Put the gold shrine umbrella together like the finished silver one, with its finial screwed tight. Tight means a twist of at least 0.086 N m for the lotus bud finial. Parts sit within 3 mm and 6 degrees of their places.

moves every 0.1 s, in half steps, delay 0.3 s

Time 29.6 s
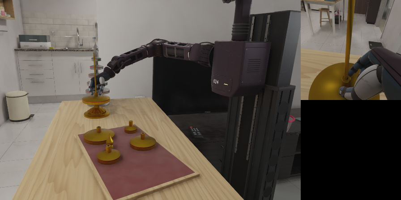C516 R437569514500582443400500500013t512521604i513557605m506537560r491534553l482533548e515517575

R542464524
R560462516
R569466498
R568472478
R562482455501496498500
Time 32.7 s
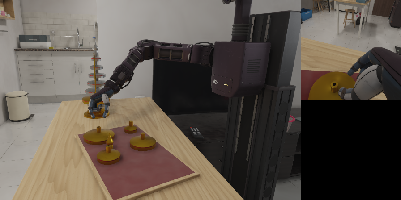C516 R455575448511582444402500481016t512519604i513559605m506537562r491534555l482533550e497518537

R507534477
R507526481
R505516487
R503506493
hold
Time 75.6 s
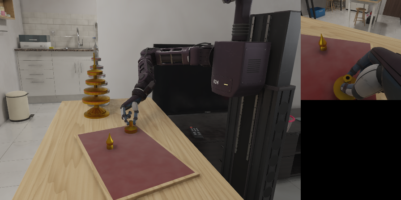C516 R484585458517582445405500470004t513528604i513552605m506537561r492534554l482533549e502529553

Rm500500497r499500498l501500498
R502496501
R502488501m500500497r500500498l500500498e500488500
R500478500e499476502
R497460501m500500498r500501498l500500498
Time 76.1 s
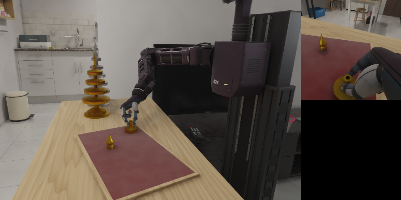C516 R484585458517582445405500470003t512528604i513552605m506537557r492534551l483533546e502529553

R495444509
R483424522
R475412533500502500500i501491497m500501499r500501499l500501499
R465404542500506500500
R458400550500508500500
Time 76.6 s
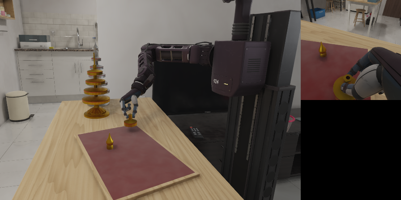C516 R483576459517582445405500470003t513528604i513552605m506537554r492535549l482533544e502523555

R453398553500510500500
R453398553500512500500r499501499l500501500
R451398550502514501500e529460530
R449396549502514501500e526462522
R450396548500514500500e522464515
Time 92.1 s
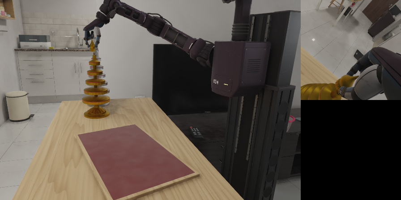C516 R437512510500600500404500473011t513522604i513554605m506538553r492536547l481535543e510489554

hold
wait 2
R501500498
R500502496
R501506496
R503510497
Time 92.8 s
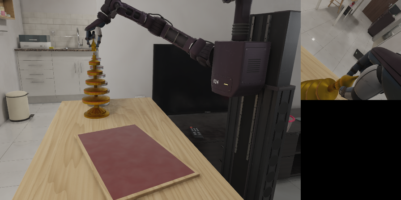C516 R437512512500600500404500473011t513522604i513554605m506538553r492536547l481535543e511489556

R503512499
R502512501
R502512501
R503510499
hold
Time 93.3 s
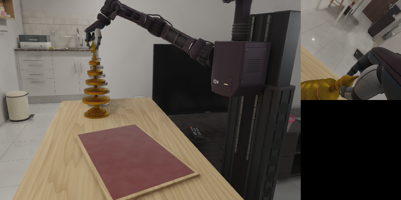C516 R437514512500600500404500473011t513522604i513554605m506538553r492536547l481535543e511490557

R503498499
hold
hold
hold
hold
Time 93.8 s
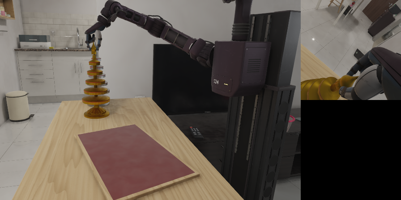C516 R437516512500600500404500473012t512522604i513554605m506538553r492536547l481535543e511491557

hold
R501500498t500507498i501494498
Rt500502500i500498500
Rt500499500i500501500
Rt500497500i500503500
Rt500498500
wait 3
Rt500506500i500495500m500499509r500498508l501498507
hold
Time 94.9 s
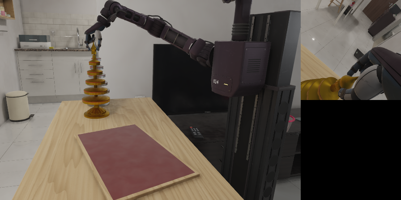C516 R437516512500600500404500473016t512518604i513557605m506538553r492536547l481535543e511491557

Rt500503500i500495500
R503498499t501504499
Rt501511497i501490497m500500499r500500499l500500499
Rt502518495i503484494m500500497r500500497l500500498
Rt502519494i503482493
Rt502520494i503482493m500500497r500500498l501500498
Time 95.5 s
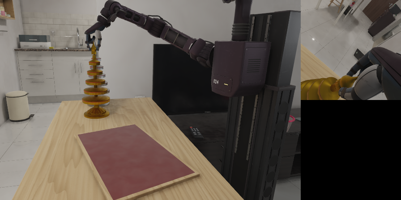C516 R437516512500600500404500473012t512520605i513554606m506537562r492534555l482533550e511491557

Rm500500497r500500498l501501498
Rr500500498
Rm500500497r500500498l500500498
hold
Rm500500498r500500498l500500498
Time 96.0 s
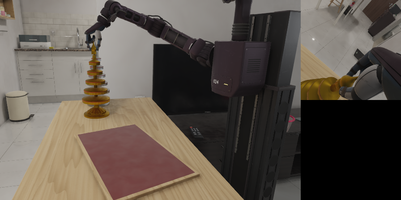C516 R437516512500600500404500473010t512522604i513553605m506537557r492534551l483534547e511491557

Rm500500498r500501498
hold
hold
Rm500501499r500501499l500501499
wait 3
Rt501510498i502491497m500500501r500500501l500500501
Rt500496500i500504500m500500502r500499502
Rt498495500i501505500m500500503l500499502
Rt494497500i506503500r500499502
Rt489502500i511498500m500500502r500500502l501499502
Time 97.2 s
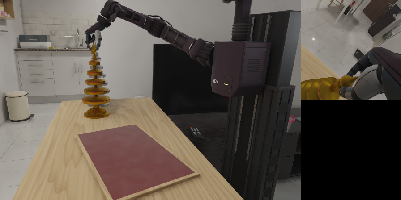C516 R437516512500600500404500473012t512521604i513553605m506538553r492535548l482535544e511491557

Rt487506500i513494500
Rt491508500i508493500m500500501
Rt500510500i500490499m500500501r500500501l500500501
Rt510515499i493485496
Rt514517497i490482493m500500501r500500501
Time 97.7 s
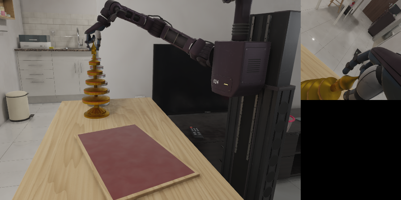C516 R437516512500600500404500473012t500521605i525553605m506538557r492535551l482534546e511491557

Rt516511498i492486494
Ri495486494
Rt514515497i500487495
Rt513517495i497485493m500500501r500500501l500500501
Rt512517494i495483492
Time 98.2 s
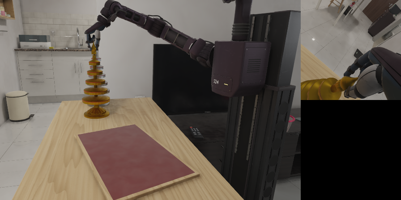C516 R437516512500600500404500473008t504523606i519550606m506538558r492535552l482534547e511491557

Rt512518493i495482491
hold
Rt510520493i498481492
Rt508521493i501481493
Rt502499499i500501500
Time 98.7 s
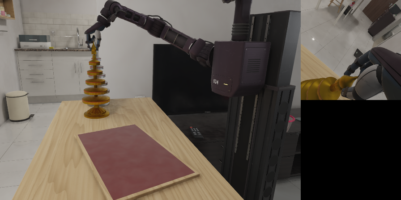C516 R437516512500600500404500473010t509522605i516552606m506538559r492535553l482534548e511491557

Rt501496500i500504500
Rt500495500i500504500
Rt496497500i503503500
Rt490501500i509500500
Rt486505500i513495500
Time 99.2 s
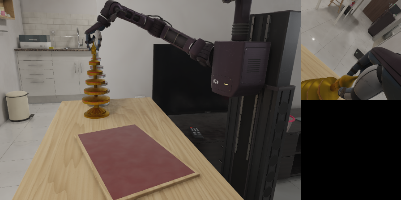C516 R437516512500600500404500473015t513519605i513555606m506538559r492535553l482534548e511491557

Rt487507500i512493500
Rt495509500i504491499
Rt506514499i496487497
Rt513518497i490483493
Rt516512498i492486494
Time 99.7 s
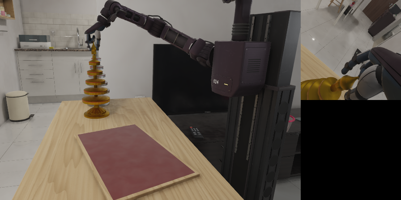C516 R437516512500600500404500473010t498522605i527552606m506538559r492535553l482534548e511491557

hold
Rt515512497i495486494
Rt514514496i493485493
Rt514515495i493485492
Rt514517494
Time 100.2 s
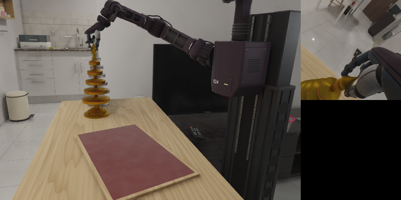C516 R437516512500600500404500473005t503525605i524548605m506538559r492535553l482534548e511491557

Rt512520493i498483492
hold
Rt509521493
Rt503500500i497501500
Rt502498500i497503500
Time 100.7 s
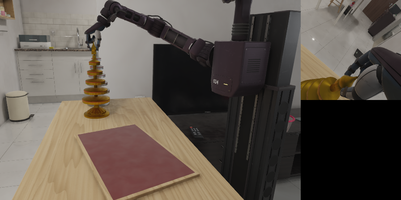C516 R437516512500600500404500473011t510522605i516552605m506538559r492535553l482534548e511491557

Rt502496500i498505500
Rt499497499i500503499
Rt493499500i507501500
Rt487503500i512497500
Rt486507500i513493500
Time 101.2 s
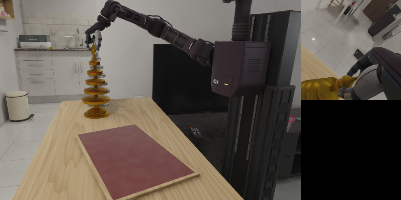C516 R437516512500600500404500473016t513519605i513556605m506538559r492535553l482534548e511491557

Rt491508500i507492500
Rt502512499i499489498
Rt511516498i492484495
Rt515517497i491482493
Rt516511498i493486494
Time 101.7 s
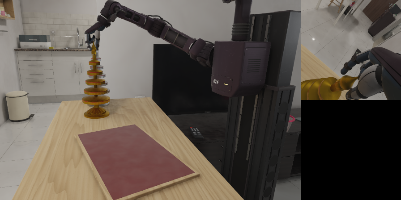C516 R437516512500600500404500473008t498524605i527550605m506538559r492535553l482534548e511491557

Ri492486494
Rt515511497i491486493
Rt515513496i492485492
Rt514516495i494484492
Rt513518494i495484492
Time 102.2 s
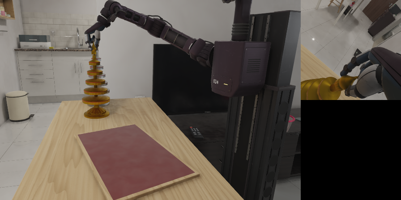C516 R437516512500600500404500473004t503526605i524548606m506538559r492535553l482534548e511491557

Rt513518493
Rt510521493
Rt509521493
Rt503498500i493503500
Rt504495500i493506500
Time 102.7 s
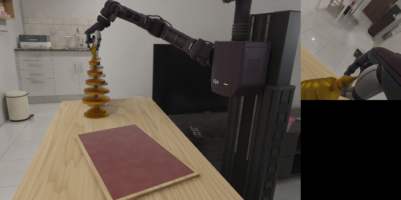C516 R437516512500600500404500473010t510522605i519551606m506538559r492535553l482534548e511491557

Rt502495500
Rt496497499i503502499
Rt489501500i510499500
Rt485506500i513495500
Rt489508500i510493500
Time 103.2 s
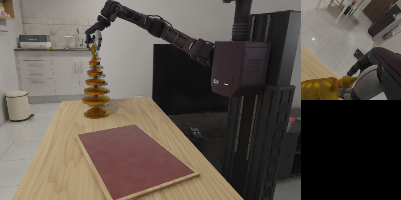C516 R437516512500600500404500473017t513518605i513557606m506538559r492535553l482534548e511491557

Rt498511500i503490499
Rt508515499i494486496
Rt513517497i490482493
Rt516511498i492486494
Rt516511498i494486494
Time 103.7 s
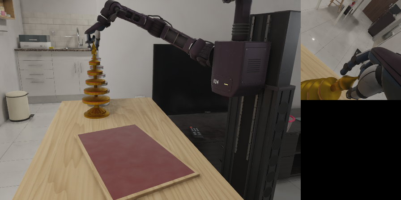C516 R437516512500600500404500473004t499526605i526548605m506538559r492535553l482534548e511491557

Rt515513497i495486494
Rt514515496i494485493
Rt513516495i494484492
R503500497t512518494
Rt511519493
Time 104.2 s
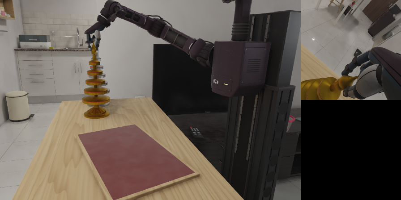C516 R437516512500600500404500473007t505524605i522550606m506538559r492535553l482534548e511491557

Ri496482492
Rt510520493
Rt504499500i495501500
Rt501497499i500504500
Rt500496499i500505500
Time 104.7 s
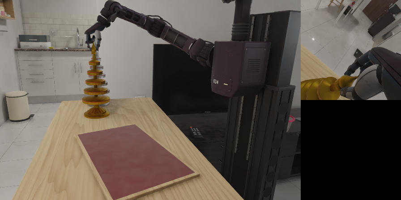C516 R437516512500600500404500473011t511522605i515552605m506538559r492535553l482534548e511491557

Rt497497500i502503500
Rt491500500i508501500
Rt486504500i512496500
Rt486507500i512493500
Rt493509500i506492499
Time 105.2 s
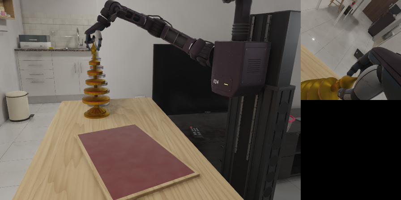C516 R437516512500600500404500473017t512517604i514557606m506538559r492535553l482534548e511491557

Rt504513499i498488497
Rt513517498i492483494
Rt514517497i491483493
Rt516510498i492486494
Rt516511498
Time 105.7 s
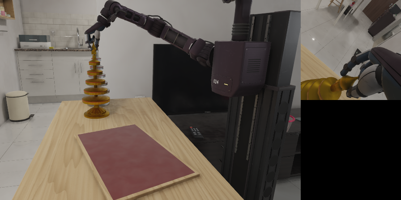C516 R437516512500600500404500473003t499527605i526547605m506538559r492535553l482534548e511491557

Rt516512497i491486493
Rt515514495i491486492
Rt515516494
Ri496483492
Rt511520493i498483493
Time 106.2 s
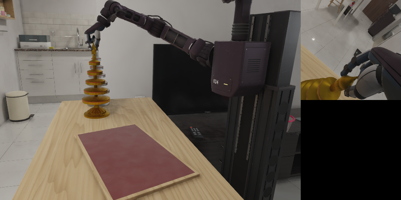C516 R437516512500600500404500473006t504524605i522549605m506538559r492535553l482534548e511491557

Rt509521493
hold
Rt500498499i500503500
Rt499495499i499505500
Rt497496500i500505500
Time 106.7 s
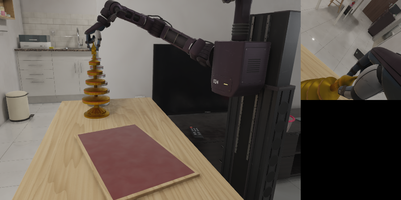C516 R437516512500600500404500473011t515522605i513552605m506538559r492535553l482534548e511491557

Rt492498500i505502500
Rt487502500i511498500
Rt486506500i514494500
Rt490508500i509493500
Rt500511500i501490499
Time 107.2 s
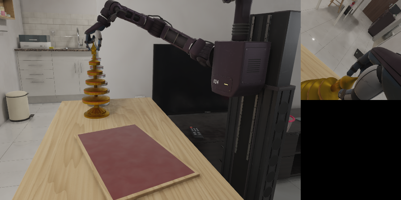C516 R437516512500600500404500473017t509517605i515557605m506538559r492535553l482534548e511491557

Rt510516499i493485496
Rt514518497i490482493
Rt516511498i493486494
Ri496487494
Rt514515496i500487494
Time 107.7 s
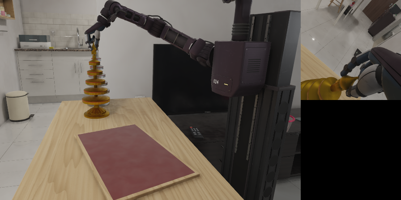C516 R437516512500600500404500473003t500527605i524548605m506538559r492535553l482534548e511491557

Rt512516495i494485492
Rt512517494i494483492
hold
Rt511519493i497482492
Rt510520493
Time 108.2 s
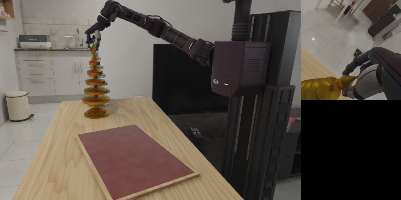C516 R437516512500600500404500473008t507523605i520551606m506538559r492535553l482534548e511491557

hold
Rt504499500i494502500
Rt504496500i495505500
Rt503495500i496505500
Rt498497500i502503500
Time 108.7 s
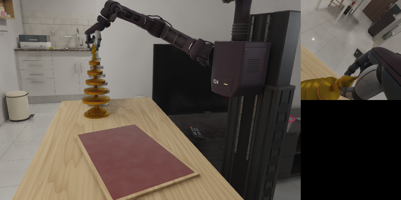C516 R437516512500600500404500473010t510522605i517552606m506538559r492535553l482534548e511491557

Rt490500500i509500500
Rt486505500i513495500
Rt487507500i512493500
Rt496510500i505491499
Rt506514499i496487497
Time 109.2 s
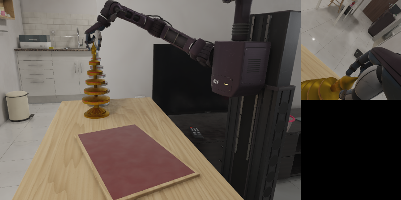C516 R437516512500600500404500473017t507518605i518557606m506538559r492535553l482534548e511491557

Rt513518497i490483493
Rt516512498
Rt516511498
Ri495486494
Rt514515496i495485493
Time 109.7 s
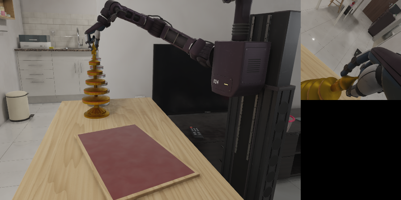C516 R437516512500600500404500473003t500527605i524548605m506538559r492535553l482534548e511491557

Rt513517494
Rt512518494i494484492
Rt511519493
Rt510520493
hold
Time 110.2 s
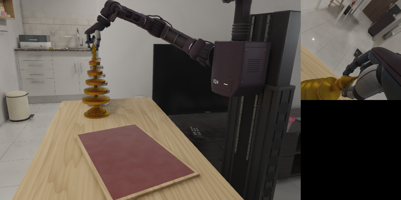C516 R437516512500600500404500473009t508522605i520551606m506538559r492535553l482534548e511491557

Rt500500499i500501500
Rt499497499i500503500
Rt499496499i499505500
Rt497497500i501503500
R503500499t492499500i507501500
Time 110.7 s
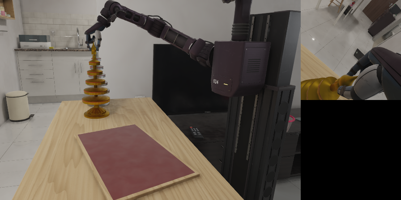C516 R437516512500600500404500473012t514520605i513553605m506538559r492535553l482534548e511491557

Rt487503500i512497500
Rt486507500i513494500
Rt491508500i507493499
Rt502512500i499489498
Rt511516498i492484495
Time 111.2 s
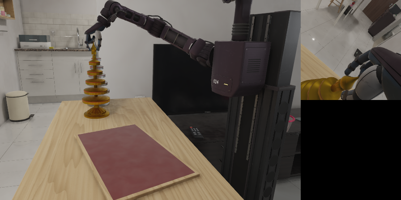C516 R437516512500600500404500473015t504519604i522555606m506538559r492535553l482534548e511491557

Rt514517497i491483493
R503498499t516511499i493487495
Rt516511498
Rt515513497i493486493
Rt514515495
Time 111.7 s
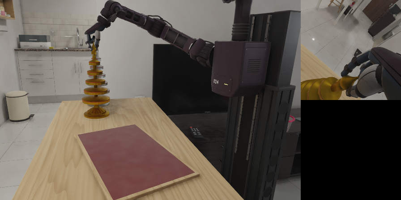C516 R437516512500600500404500473003t500527605i524548605m506538559r492535553l482534548e511491557

Rt513517494
Rt512519493
Rt510520493
hold
hold
